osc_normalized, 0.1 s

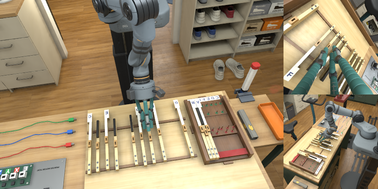R 570 13 103, 56 0 -83, 83 0 56, 20. Camera 1039 -20 893, -64 3 -77, 13 99 -7

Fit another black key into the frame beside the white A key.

[0.018, 0.005, -0.026, 0.000, 0.000, 0.000, 0.69]
